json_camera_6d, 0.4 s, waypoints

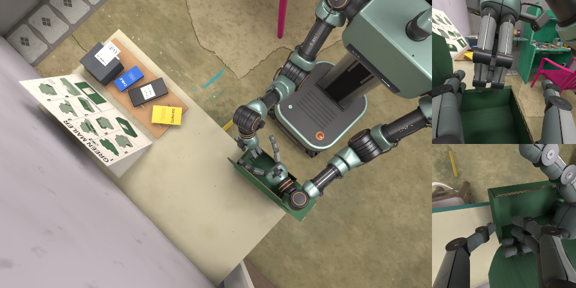R 121 30 1398, 9 48 87, 71 58 -39, 26, tips 0 -23 145, 12 21 146, -12 21 147. L 154 26 1395, -60 -75 27, 79 -60 8, 126, tips 0 75 146, 12 -74 147, -12 -75 146. Base. Camera 2337, 0 -13 -99
{"right": {"position": [0.121, 0.030, 1.398], "rotation": [0.699, -0.656, 0.283, 0.708, 0.585, -0.395], "gripper": 0.026, "thumb": [0.000, -0.023, 0.145], "index": [0.012, 0.021, 0.146], "middle": [-0.012, 0.021, 0.147]}, "left": {"position": [0.154, 0.026, 1.395], "rotation": [-0.101, -0.263, -0.959, 0.793, -0.604, 0.082], "gripper": 0.126, "thumb": [0.000, 0.075, 0.146], "index": [0.012, -0.074, 0.147], "middle": [-0.012, -0.075, 0.146]}, "base": [0.000, 0.000, 0.000]}

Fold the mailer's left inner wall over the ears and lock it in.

{"right": {"position": [0.121, 0.030, 1.399], "rotation": [0.700, -0.661, 0.272, 0.707, 0.587, -0.394], "gripper": 0.026, "thumb": [0.000, -0.023, 0.145], "index": [0.012, 0.021, 0.146], "middle": [-0.012, 0.020, 0.147]}, "left": {"position": [0.155, 0.029, 1.396], "rotation": [-0.103, -0.262, -0.960, 0.793, -0.604, 0.080], "gripper": 0.125, "thumb": [0.000, 0.075, 0.146], "index": [0.012, -0.074, 0.147], "middle": [-0.012, -0.074, 0.147]}, "base": [0.001, 0.001, 0.000]}
